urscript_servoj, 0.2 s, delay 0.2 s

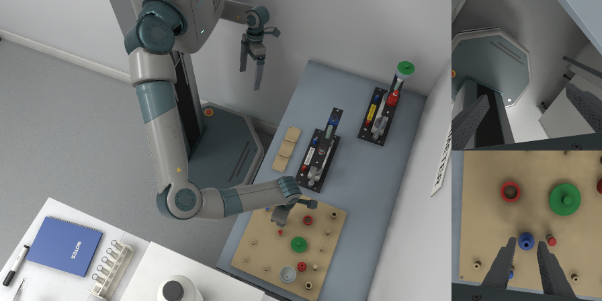R joints 50 53 -83 93 63 -67 44, 532 -370 813, 0 -1 -100, 1 -100 1, 36. L joints -34 5 -8 138 -158 98 -121, 199 116 837, 3 -39 -92, 71 -64 29, 128. Torso joints 883. Base. Camera 635 -850 2309, -24 38 -89, 91 41 -6
servoj([0.8796, 0.9175, -1.4562, 1.6248, 1.1003, -1.1669, 0.7744]) # right
rq_move(184) # right
servoj([-0.5881, 0.0839, -0.1413, 2.4111, -2.7617, 1.7055, -2.1136]) # left
rq_move(0) # left
set_torso([0.883])
set_base([0.000, 0.000, 0.0000])

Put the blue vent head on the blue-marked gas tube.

servoj([0.8586, 0.8990, -1.4589, 1.5877, 1.0883, -1.1402, 0.7649]) # right
set_base([0.000, 0.000, 0.0003])
